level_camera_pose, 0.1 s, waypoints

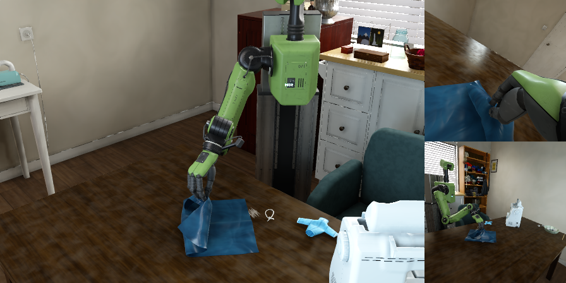R -38 747 1192, 4 99 -15, -69 -8 -72, 0, tips 16 42 123, 21 57 125, 4 55 124, -12 52 122. Camera 857, -1 42 91, 100 2 0
R490687548504599485431492428000t500500500i500500500m500500500r500500500

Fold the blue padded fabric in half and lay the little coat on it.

R491687548504599485432492428000t500505498i500494498m500499499r500501500
